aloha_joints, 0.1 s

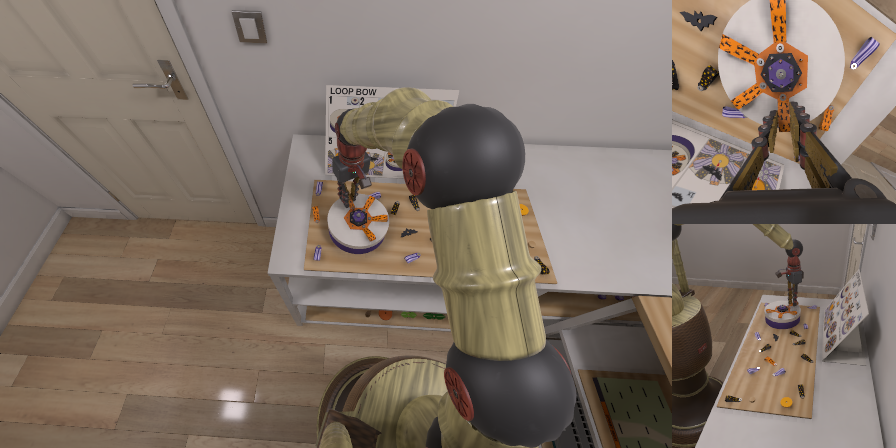R joints -34 25 23 83 0 48 -12, 554 360 103, 1 0 -100, -73 68 0, 17. Torso joints 174. Base. Camera 41 219 849, 47 17 -86, 34 -94 0
[-0.602, 0.441, 0.395, 1.456, -0.001, 0.837, -0.215, 0.13, 0.174, 0.000, 0.000, 0.000]

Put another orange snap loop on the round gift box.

[-0.601, 0.446, 0.397, 1.455, -0.001, 0.832, -0.215, 0.09, 0.174, 0.000, 0.000, 0.000]
